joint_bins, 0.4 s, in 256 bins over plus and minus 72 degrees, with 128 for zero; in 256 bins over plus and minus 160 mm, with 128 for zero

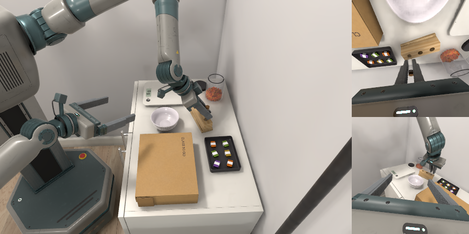R joints 75 18 -87 120 -120 27 18, 435 237 193, -4 94 -34, 100 5 0, 125. L joints -50 132 18 114 59 -56 122, 614 519 80, 37 43 -82, -76 65 0, 15. Torso joints 649. Camera 988 -70 765, -48 51 -71, 74 68 0

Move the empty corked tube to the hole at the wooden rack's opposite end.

128 128 128 128 128 128 128 250 128 128 128 129 127 127 129 77 128
